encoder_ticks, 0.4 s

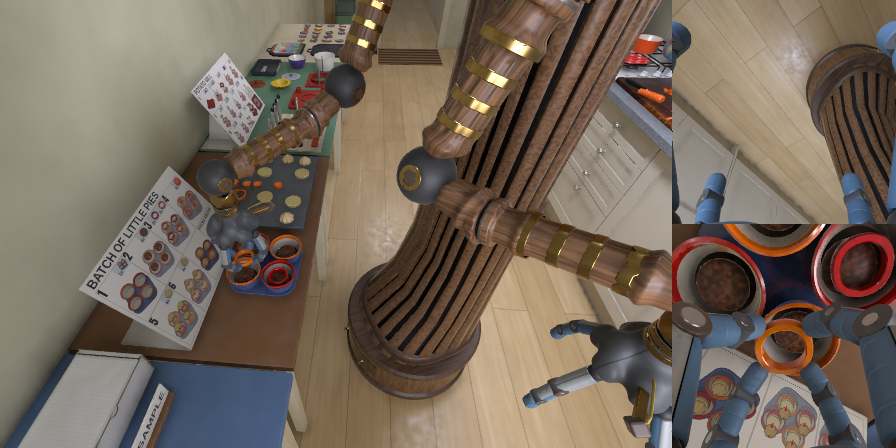R joints -9 19 -17 67 5 -85 -30, 631 -40 90, -1 -1 -100, 59 81 -1, 53, tips 0 -36 178, 36 0 179, 0 37 179, -36 0 178. L joints -23 26 128 120 -20 -103 53, 110 590 223, 0 0 -100, 97 -25 0, 195, tips 0 110 179, 110 0 179, 0 -110 179, -110 0 179. Torso joints 707. Base. Camera 580 623 841, -23 -66 -72, -94 34 -1
1951,2261,1856,2808,2108,1079,1709,53,0,-36,178,36,0,179,0,37,179,-36,0,178,1786,2342,3504,3419,1816,875,2649,195,0,110,179,110,0,179,0,-110,179,-110,0,179,707,0,0,2048

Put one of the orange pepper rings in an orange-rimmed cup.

1938,2288,1850,2770,2121,1095,1695,38,0,-33,177,30,0,176,0,30,176,-31,0,176,1786,2342,3505,3420,1817,874,2647,195,0,110,179,110,0,179,0,-110,179,-110,0,179,707,0,0,2048
